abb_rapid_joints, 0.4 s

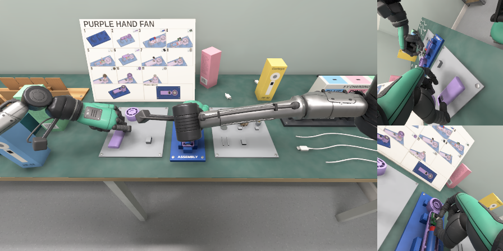R joints 95 24 -103 111 32 -86 103, 515 -2 47, 20 -3 -98, 97 -13 20, 0, tips 18 36 106, 19 54 108, 6 45 63, -10 43 56, -22 42 51. L joints 36 61 -31 102 98 -62 -84, 511 238 24, 39 -7 -92, 8 100 -4, 28, tips 16 -17 107, 16 -77 107, 6 -44 74, -10 -40 66, -21 -39 59. Torso joints 211. Base. Head 0 39. Camera 156 0 451, 66 0 -75, 0 -100 0
T_ROB_R: MoveAbsJ [95.3,24.2,-103.4,111.0,32.4,-86.2,103.1], vmax, fine, tool0;
T_ROB_R: g_MoveTo 0.0;
T_ROB_R: Set_thumb [17.6,36.3,105.9];
T_ROB_R: Set_index [19.1,53.7,107.9];
T_ROB_R: Set_middle [6.4,44.6,62.5];
T_ROB_R: Set_ring [-10.5,43.2,55.8];
T_ROB_R: Set_little [-22.0,41.7,51.0];
T_ROB_L: MoveAbsJ [36.5,61.3,-31.5,101.8,97.9,-62.3,-84.3], vmax, fine, tool0;
T_ROB_L: g_MoveTo 28.0;
T_ROB_L: Set_thumb [16.3,-17.1,106.9];
T_ROB_L: Set_index [16.2,-76.7,107.3];
T_ROB_L: Set_middle [6.5,-43.5,74.0];
T_ROB_L: Set_ring [-9.6,-39.8,65.6];
T_ROB_L: Set_little [-21.5,-39.0,59.4];
Set_torso [211.0];
Set_base [0.0,0.0,0.0];
Set_head [0.0,39.0];

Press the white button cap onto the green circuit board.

T_ROB_R: MoveAbsJ [94.3,23.1,-104.5,110.3,29.8,-87.9,105.4], vmax, fine, tool0;
T_ROB_R: Set_thumb [18.3,41.1,103.4];
T_ROB_R: Set_index [19.6,49.5,105.1];
T_ROB_R: Set_middle [6.5,44.6,62.4];
T_ROB_R: Set_ring [-10.2,42.7,55.9];
T_ROB_R: Set_little [-21.6,41.7,51.0];
T_ROB_L: Set_thumb [16.3,-17.3,106.9];
T_ROB_L: Set_index [16.3,-76.8,107.3];
T_ROB_L: Set_middle [6.5,-43.5,74.1];
T_ROB_L: Set_ring [-9.6,-39.8,65.7];
T_ROB_L: Set_little [-21.3,-39.1,59.4];
Set_base [0.0,-0.1,0.0];
